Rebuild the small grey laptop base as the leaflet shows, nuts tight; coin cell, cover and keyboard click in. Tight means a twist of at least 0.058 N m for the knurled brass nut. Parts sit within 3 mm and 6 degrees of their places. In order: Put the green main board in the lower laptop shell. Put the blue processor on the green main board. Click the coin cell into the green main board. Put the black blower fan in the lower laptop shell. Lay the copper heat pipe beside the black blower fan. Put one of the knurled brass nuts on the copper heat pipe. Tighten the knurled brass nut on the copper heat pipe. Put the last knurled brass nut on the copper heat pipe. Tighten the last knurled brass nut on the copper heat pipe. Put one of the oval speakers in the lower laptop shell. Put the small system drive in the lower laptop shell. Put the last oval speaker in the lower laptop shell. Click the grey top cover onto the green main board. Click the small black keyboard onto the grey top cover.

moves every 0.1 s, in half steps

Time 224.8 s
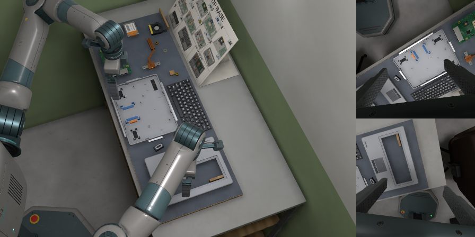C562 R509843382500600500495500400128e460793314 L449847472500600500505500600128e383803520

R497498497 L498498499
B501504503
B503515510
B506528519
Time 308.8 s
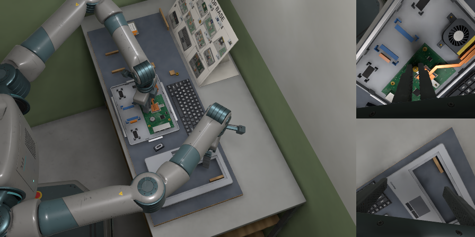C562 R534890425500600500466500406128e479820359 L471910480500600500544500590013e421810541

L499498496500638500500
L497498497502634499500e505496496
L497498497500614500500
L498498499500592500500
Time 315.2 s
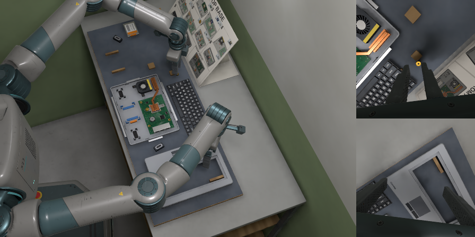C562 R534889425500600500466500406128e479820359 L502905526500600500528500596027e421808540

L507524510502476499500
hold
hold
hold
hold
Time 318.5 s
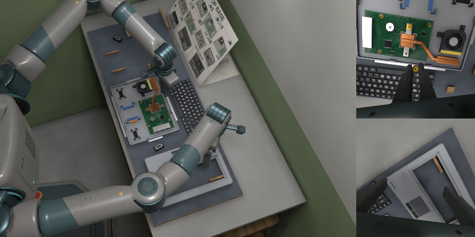C562 R534889425500600500466500406128e479820359 L489902492501600501437500577013e423803538

L473528435498456501500
L483530463500474500500
L491528482500488500500
hold
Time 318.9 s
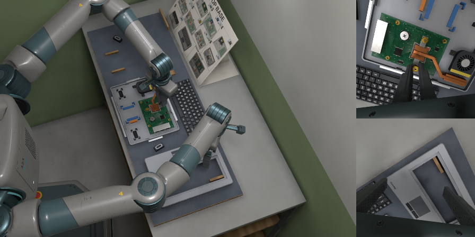C562 R534890425500600500466500406128e479820359 L487907486500600501426500567013e427804536

hold
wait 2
L499500498
L499504498
L499508498
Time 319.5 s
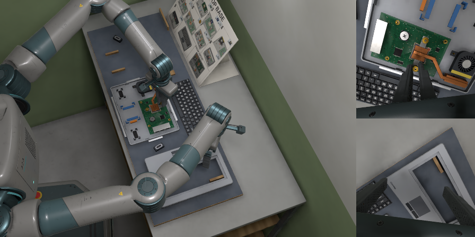C562 R534889425500600500465500406128e479820359 L487908486500600500426500567013e427805536

L499508496
L499510496
L499510496
L499508498
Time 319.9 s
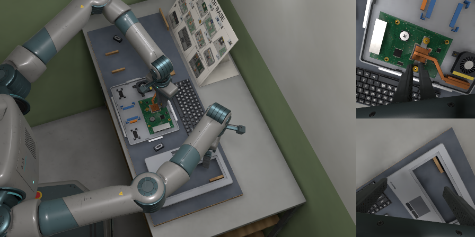C562 R534889425500600500466500406128e479820359 L487910486500600500426500567013e428806535

hold
hold
hold
hold
L498498499498546501500
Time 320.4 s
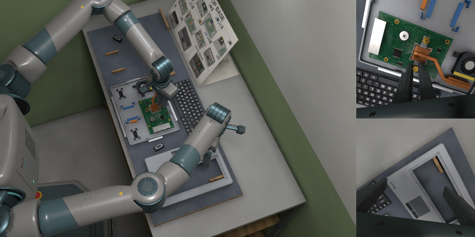C562 R534889425500600500466500406128e479820359 L487910486500600500426500567012e428806535

L498498499498592501500e502506499
L498498499500630500500
L498498499500642500500e505506496
L498498499500644500500
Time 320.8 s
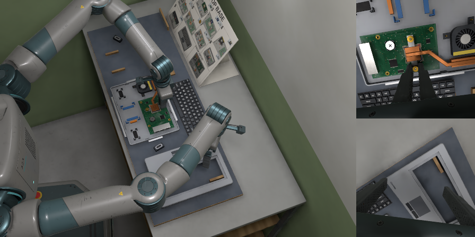C562 R534889425500600500466500406128e479820359 L487910486500600500477500597012e427807536

L498498499500644500500e505506496
L498498499500644500500
L498498499500646500500e505504496
L498498499500646500500
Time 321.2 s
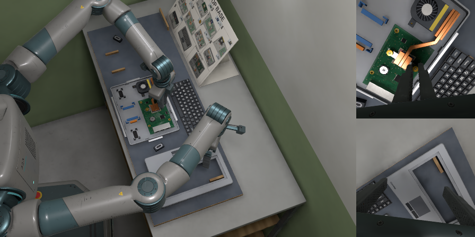C562 R534889425500600500466500406128e479820359 L487910486500600500557500582012e427808536

L498498499500646500500e505504496
L498498499500646500500
L498498499500646500500e505506496
L499498498500646500500
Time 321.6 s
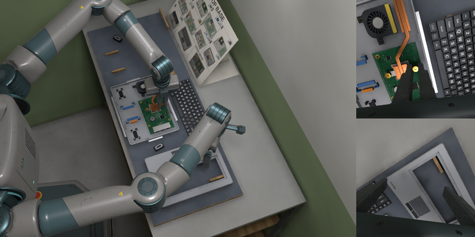C562 R534889425500600500465500406128e479820359 L487910486500600500599500513012e427808536

L499498498500644500500e505506496
L499498498500644500500
L499498498500646500500e505504496
L499498498500646500500
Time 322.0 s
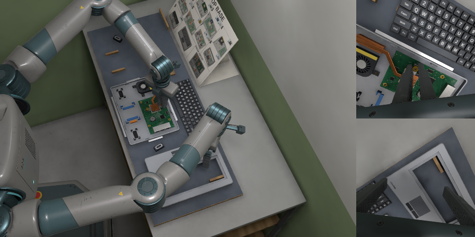C562 R534889425500600500466500406128e479820359 L487910486500600500576500435012e427809536

L499498498500646500500e505504496
L499498498500646500500
L499498498500646500500e505504496
L499498498500646500500
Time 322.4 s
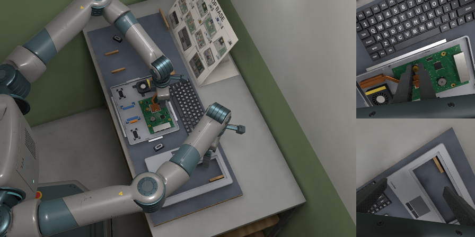C562 R534889425500600500466500406128e479820359 L487910486500600500503500400012e427809537

L499498498500638500510e505504496
L499498496500600500508
hold
hold
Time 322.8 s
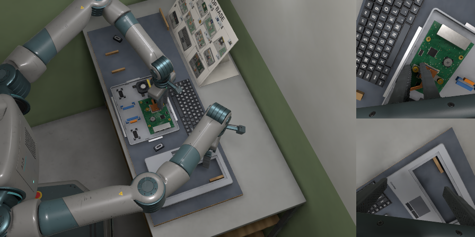C562 R534890425500600500465500406128e479820359 L487910486500600500444500417020e427809537

L498498499500498500500
L498498499500454500500
L498498499499408498500e503500497
L499498498499374498500
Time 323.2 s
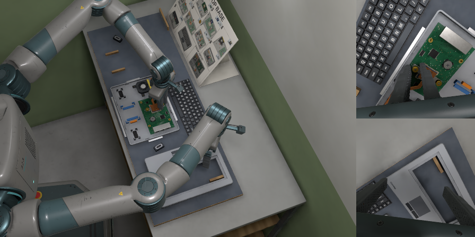C562 R534889425500600500466500406128e479820359 L487910486500600500453500412020e427810537

L499496498499360498500e507498494
L498496499500356500500
L498496499500354500500e507496494
L498498499500354500500
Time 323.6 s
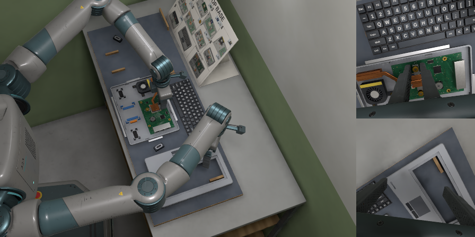C562 R534889425500600500466500406128e479820359 L487910486500600500539500408020e427809537

L499498496500354500500
L499498496500354500500e509500493
L497498497500354500500
L498498499502354499500e507492494
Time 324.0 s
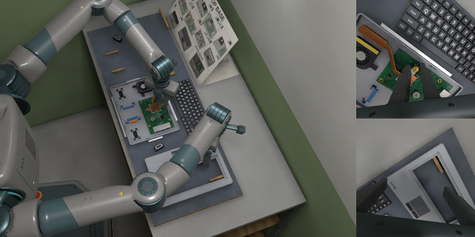C562 R534889425500600500466500406128e479820359 L487910486500600500595500468020e427809536

L498496499502354499500
L499496498500354500500
L498498499500354500500e505502496
L498498499500354500500
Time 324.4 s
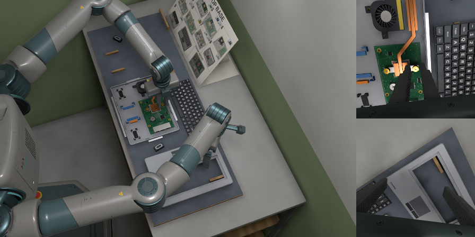C562 R534889425500600500466500406128e479820359 L487910486500600500587500549020e427808536

L498498499500356500500e507494494
L497498497500356500500
L498498499500354500500
L497498497500354500500e507498494
